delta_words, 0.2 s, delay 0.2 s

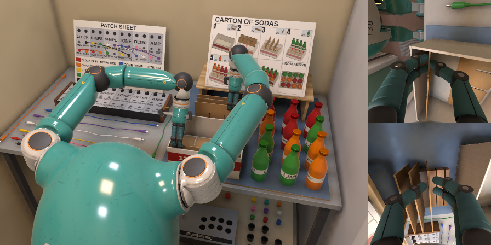R 187 839 1137, -3 100 -6, -25 -7 -97, 10, tips 0 -14 145, 12 13 146, -12 13 146. L -36 848 915, -9 93 -37, 21 37 90, 0, tips 0 7 145, 12 -7 146, -12 -7 146. Base. Camera 955, -1 63 78, 100 2 0

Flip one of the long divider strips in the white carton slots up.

R left 5 up 24 near 12 tipaway 2 open 2t500499501i500500500m500501500 L down 2 near 1 tipaway 0t500479488i500518491m500519490 B500500500
